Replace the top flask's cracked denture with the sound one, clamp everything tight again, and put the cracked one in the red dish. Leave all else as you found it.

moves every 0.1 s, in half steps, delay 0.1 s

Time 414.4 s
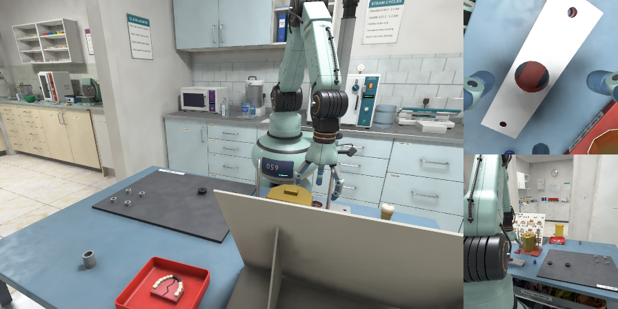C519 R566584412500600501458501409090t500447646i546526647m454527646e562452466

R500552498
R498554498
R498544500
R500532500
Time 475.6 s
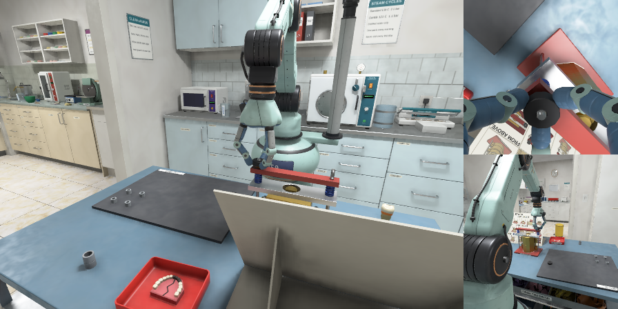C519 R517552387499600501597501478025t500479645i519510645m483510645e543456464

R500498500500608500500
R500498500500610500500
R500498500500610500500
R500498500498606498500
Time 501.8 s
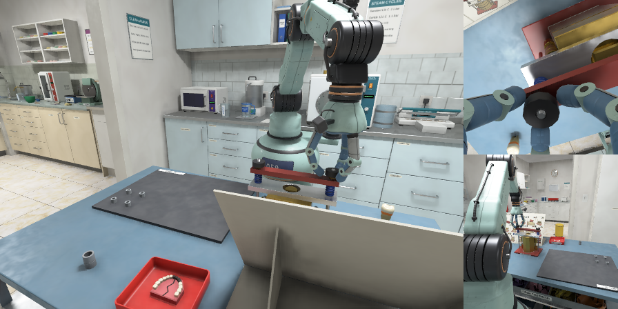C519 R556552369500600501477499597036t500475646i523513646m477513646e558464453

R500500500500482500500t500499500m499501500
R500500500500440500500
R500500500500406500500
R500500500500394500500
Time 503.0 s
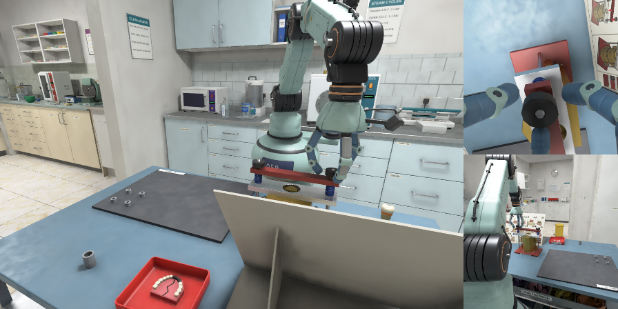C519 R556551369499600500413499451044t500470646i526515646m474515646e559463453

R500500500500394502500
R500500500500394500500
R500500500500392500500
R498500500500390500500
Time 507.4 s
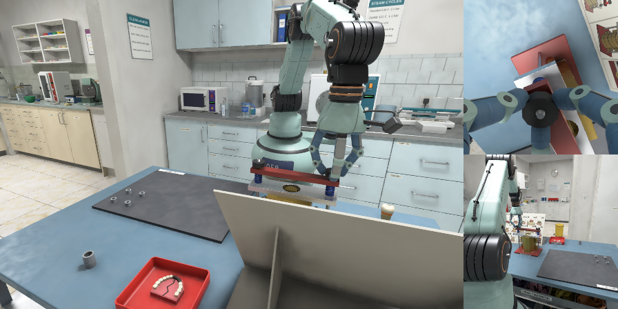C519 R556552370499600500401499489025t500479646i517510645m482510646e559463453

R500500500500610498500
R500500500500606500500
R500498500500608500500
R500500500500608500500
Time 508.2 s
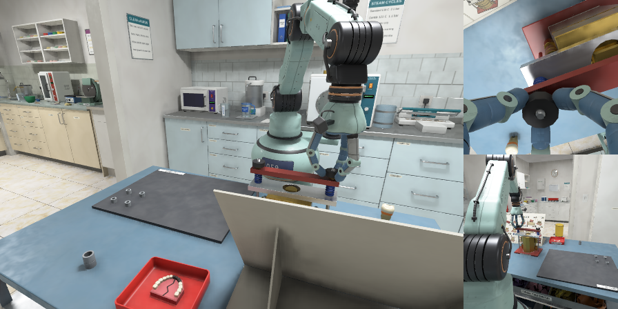C519 R556552369500600501477499597026t500479646i518510646m481511646e558464453

Rt500493500i506503500m494502500
Rt500493500i507504500m493503500
Rm496502500
R500500500500482500500t500498501
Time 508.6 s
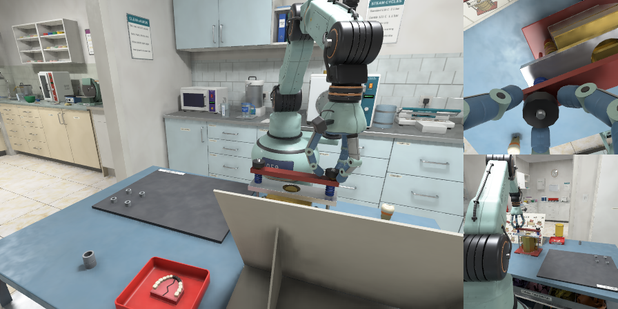C519 R556552369500600501478499598038t500472646i523513646m476514646e558464453

R500500500500440500500
R500500500500406500500
R500500500500394500500
R500500500500392502500i500500501
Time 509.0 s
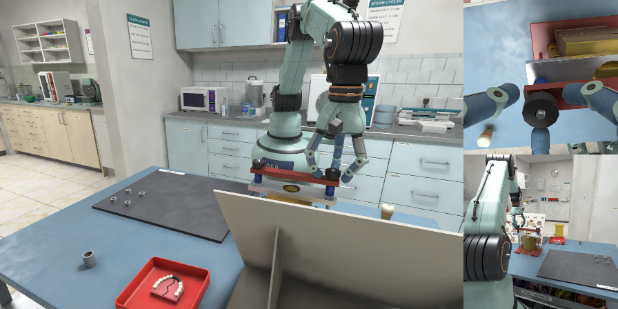C519 R556552369500600501441499581043t500470647i526515646m474515646e558464453

R500500500500390502500
R500500500500392500500
R500500500500394500500
R500500500500392500500
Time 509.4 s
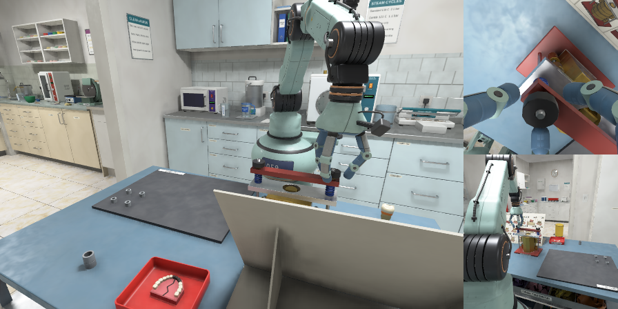C519 R556552369499600500401499511044t500470647i526515647m474515646e559464453

R500500500500390500500
R500500500500392500500
R500500500500392500500
R500500500500392500500
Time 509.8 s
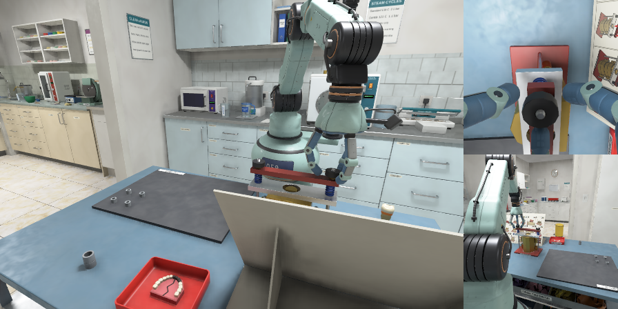C519 R556552369499600500432499427044t500470647i526515647m474515646e559463453

R500500500500392502500
R500500500500392502500
R500498500500392500500
R498498500500392500500
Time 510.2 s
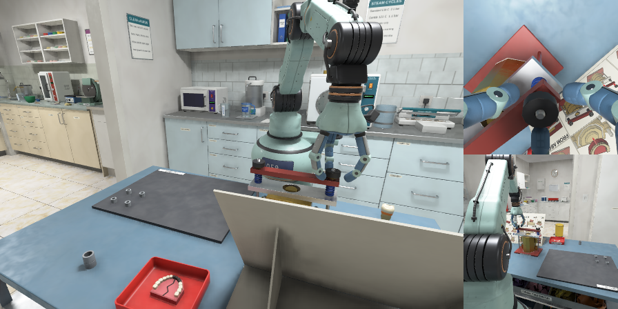C519 R556552369499600499497499400044t500470647i526515647m474515646e559463454

R500500500500392500500
R500500500500392500500
R500500500500392500500
R500500500500392502500
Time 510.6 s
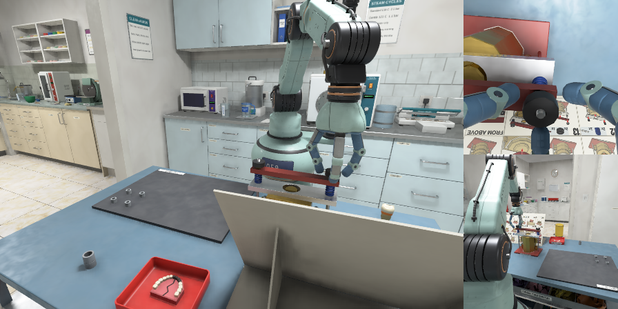C519 R556552369501600499572499430044t500470647i526515647m474515646e558463454

R500500500500394502500
R500500500500394500500
R500500500500392500500
R500502500500392500500
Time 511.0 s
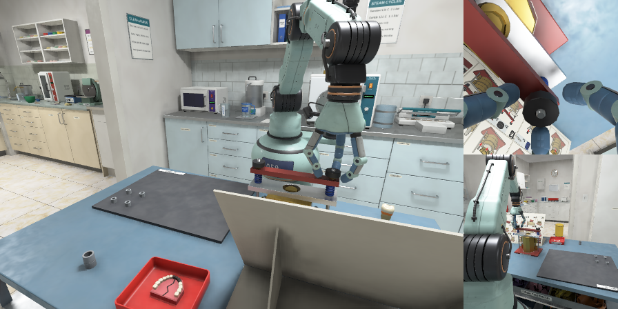C519 R556552370501600500600499505044t500470647i526515647m474515646e558463453

R500502500500394500500
R500500500498392502500t500510500i491495500m508496501
R500500500498392502500t500503499i496497498m503499499
R500500500500408500500t500503499i497498499m502499500
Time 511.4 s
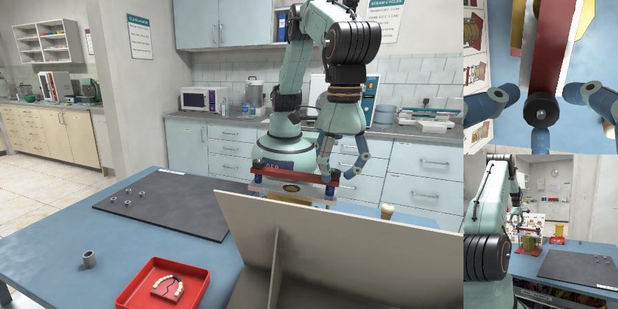C519 R556552369501600501564499577040t500472647i525515647m475514646e558464453

R500500500500452500500t500505500i495497500m505497500
R500500500500486500500t500504501i497498501m503498501
Rt500504500i496498500m504498500
R500500500500518500500t500502499i496498498m504498498
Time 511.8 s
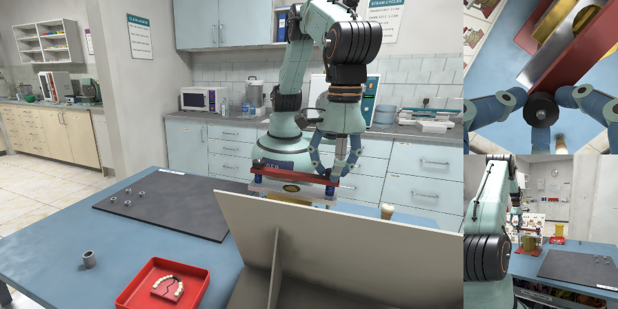C519 R556552369500600501526499597029t500478647i520511647m480511647e558464453

R500500500500560500500t500508496i489494495m510494495
R500500500500594500500t500513494i483491491m516490491
R500500500500606500500m514490492
R500500500500608498500t500512494i482491490m515489491
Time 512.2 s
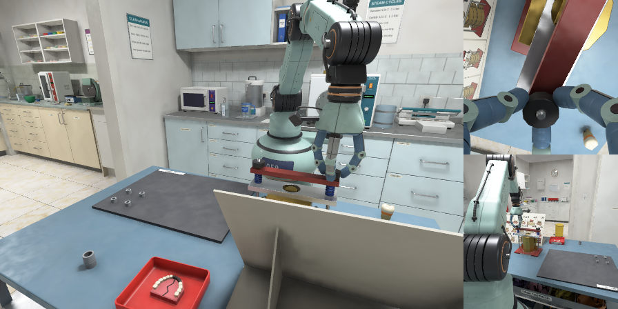C519 R556552370500600501562499578025t500480646i519510646m482511646e558464453

R500498500500610498500i483492491
R500498498500610500500
R500498498500608500500
R500498498500608498500
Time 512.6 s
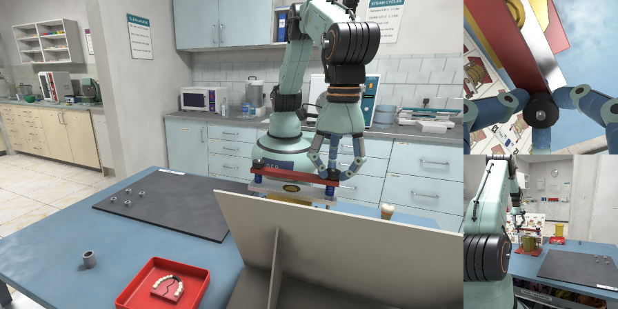C519 R556552370501600500600499507025t500480646i519510646m482511646e558463453

R500498498500608498500
R500498498500608500500
R500498498500610500500
R500498500500608500500
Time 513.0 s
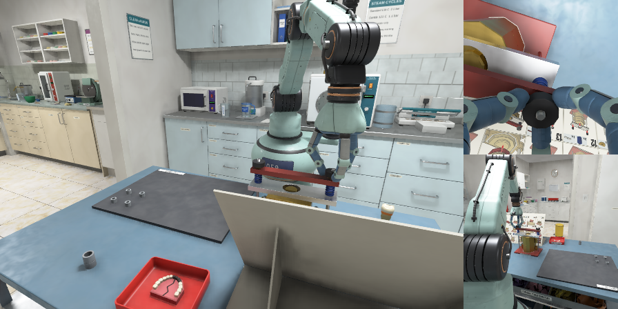C519 R556552370500600499573499432025t500480646i519510646m482511646e558463453

R500498500500606498500
R498498500500608498500
R498498500500608500500
R500498500500608500500
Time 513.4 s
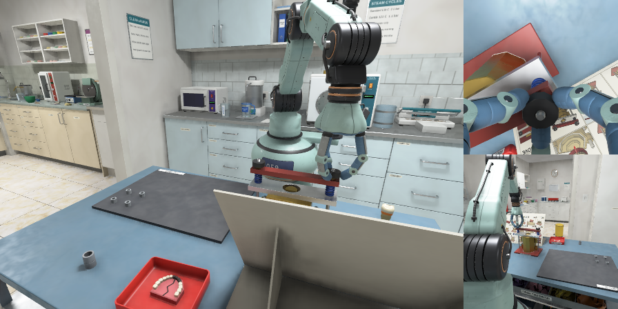C519 R556552370500600499499499400025t500480646i519510646m482511646e558463454

R500498500500608500500
R498498500500610500500
R500498500500610500500
R500498500500608500500
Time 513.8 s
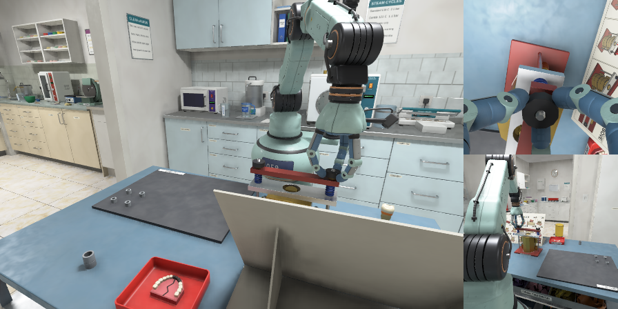C519 R556552369499600500419499441025t500480646i518510646m482510646e559464453

R500498500498608500500i482493491m514489492
R500498500498608500500
R500498500500606498500
R500500500500608498500
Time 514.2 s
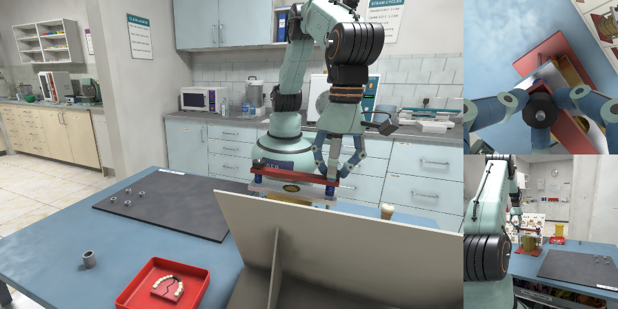C519 R556552369499600500400499509025t500480646i518510646m482510646e559464453

R500500502500608500500
R500498502500610500500
R500498500500608500500
R502498500500590500500t500508497i490495495m510494495
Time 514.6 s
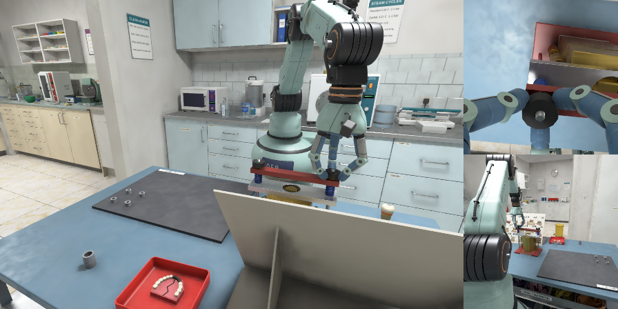C519 R556552369500600501440499580025t500480646i518510646m482510646e558464453

R502498500500546500500t500501499i498499499m502499499
Rt500498500i501501500m499501500
Rt500496500i503502500m497501500
R500500500500500500500t500493500i506504500m494503500
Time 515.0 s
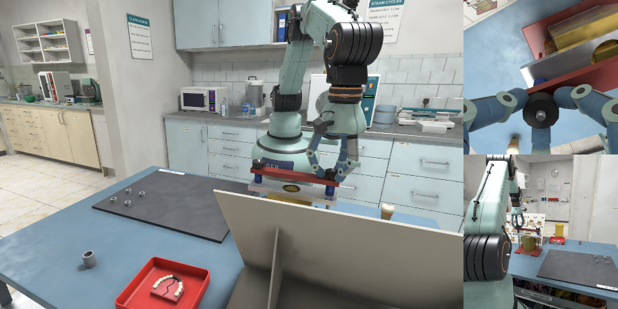C519 R556552369500600501477499597028t500479646i519511646m481512646e559464453

Rt500493500i506504500m493503500
Rm495503500
Rt500497500i502501500
R500500500500472500500t500499500
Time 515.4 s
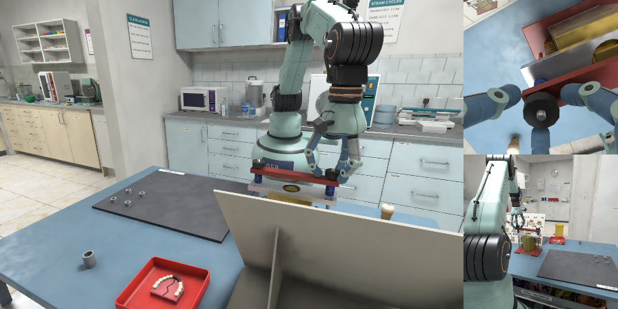C519 R556552369500600501477499597042t500471646i525515646m475514646e558464453

R500500500500426500500t500499501
R500500500500400500500
R500500500500394500500
R500500500500394500500
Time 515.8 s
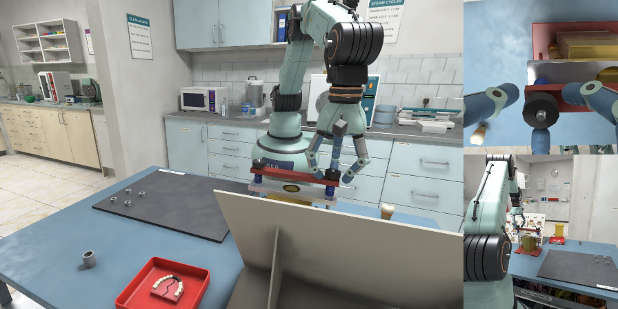C519 R556552369500600501435499576044t500470646i526515646m474515646e559464453

R500500502500392502500
R500500502500392502500
R500500500500390500500
R500500498500392500500
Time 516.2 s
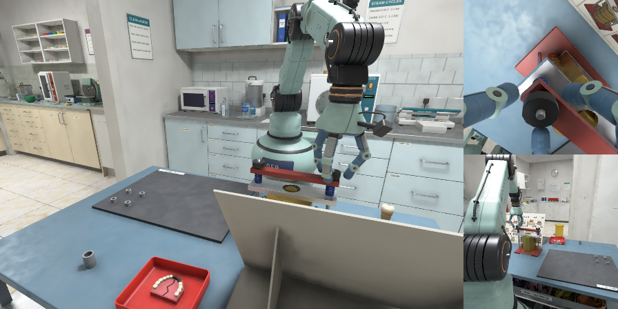C519 R556552370499600500400499505044t500470647i526515646m474515646e559464453

R500500500500394500500
R500500500500392500500
R500500500500394500500
R500500500500390500500
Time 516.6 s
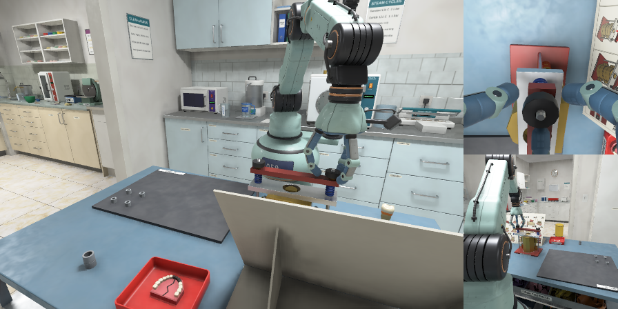C519 R556552369499600499428499430044t500470647i526515646m474515646e559463453

R500498500500390500500
R500500500500392502500
R500500500500392502500
R500500500500394500500
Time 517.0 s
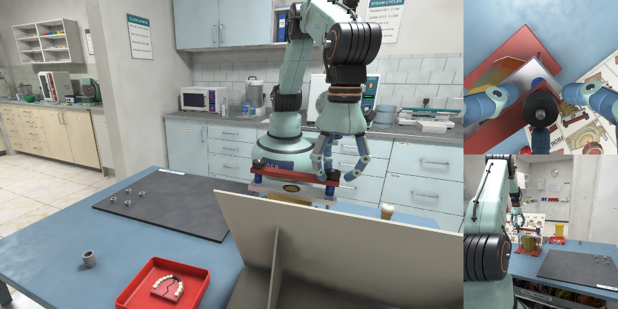C519 R556552369500600499504499400044t500470647i526515646m474515646e559463454

R500500500500392500500
R500500500500392500500
R500500500500392500500
R500500500500392502500
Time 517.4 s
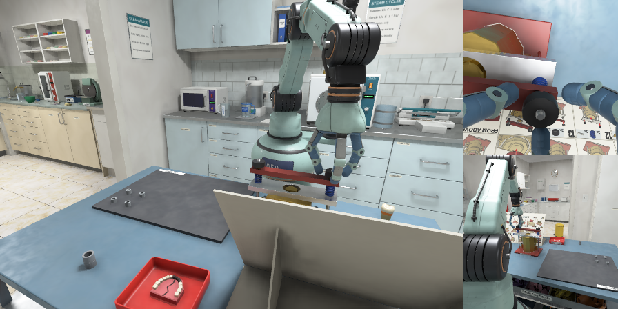C519 R556552369501600499582499443044t500470647i526515646m474515646e558463453

R500500500500392502500
R500500500500394500500
R500500500500392500500
R500500500500392502500
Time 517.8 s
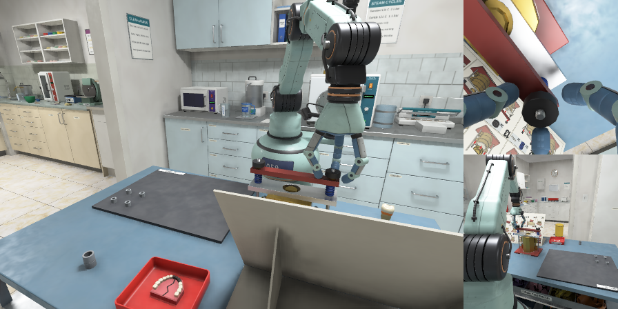C519 R556552370501600500599499512044t500470647i526515646m474515646e558464453

R500500500500390502500t500501500
R500500500500390500500t500511500i491495501m509495501
R500500500500392500500i491495500
R500500500500422500500t500506500i496497500m508495500
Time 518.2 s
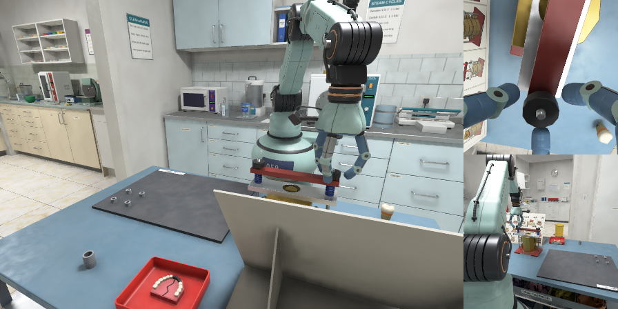C519 R556552370501600501558499582040t500472647i525514647m475514646e558464453

R500500500500464500500i498499499m502499499
Rt500506497i493496496m507496496
Rt500511495i487493494m512494494
R500500500500530500500t500510496i489494495m510494495
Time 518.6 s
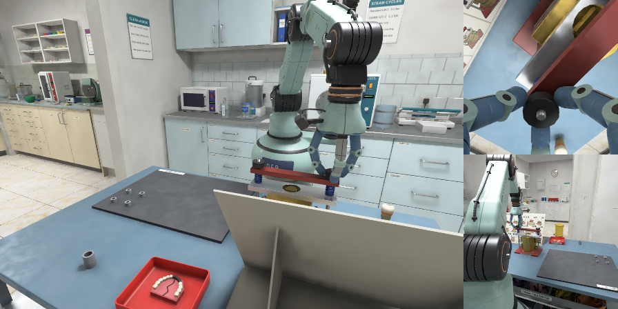C519 R556552369500600501526499597028t500478647i519511646m481511647e558464453

R500498502500574500500t500510496i489493495m511494495
R500498502500600500500i488494495m511493495
R500498500500608500500t500511495i487494494m512492494
R500498500500610498500t500512495i485493493m513491493
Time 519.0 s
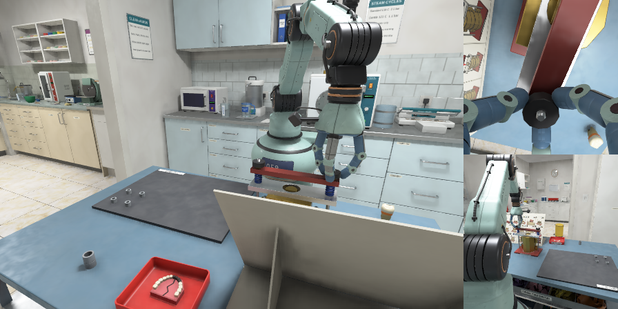C519 R556552370500600501566499575025t500479646i518509646m482511646e558464453

R500498500500610498500t500514494i483492492m515490492
R500498500500610500500m515489492
R502498500500608500500
R502498500500606500500i483492491
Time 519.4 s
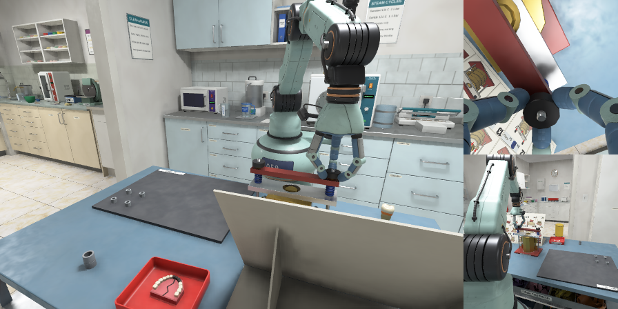C519 R556552370501600500600499491025t500480646i518509646m483511646e558463453

R500498500500610500500
R500498500500608500500
R500498500500606498500
R500498498500610498500
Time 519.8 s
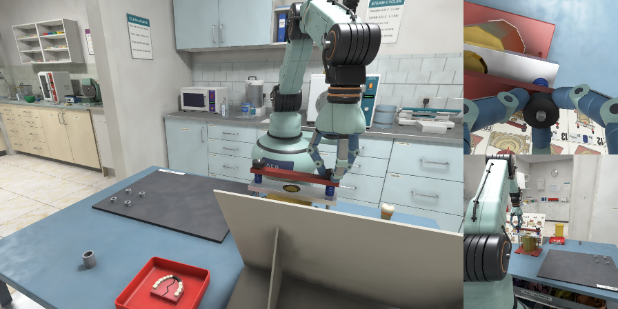C519 R556552370500600499569500428025t500480646i518509646m482511646e558463454

R500498498500608500500
R500498500500608500500
R500498500500608500500i482494492m514489492
R500498500500606500500
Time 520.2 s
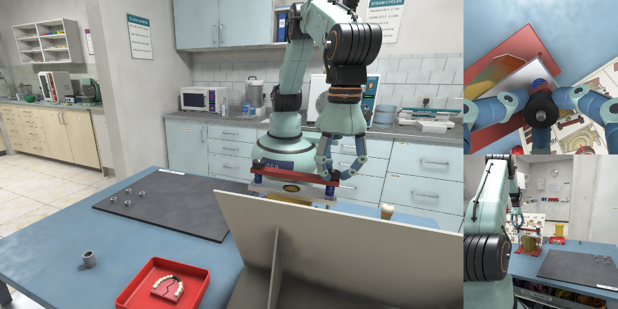C519 R556552370500600499492499400025t500480646i518509646m482511646e559463454

R498498500498610500500
R498498500498608500500
R498498500500606498500
R498498500500608498500
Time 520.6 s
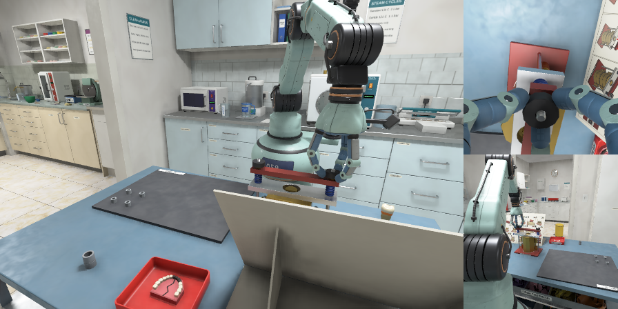C519 R556552370499600499422499438025t500480646i518510646m482510646e559463453

R498498500500610500500
R500498502500608500500
R500498502500608500500
R498498502500610500500
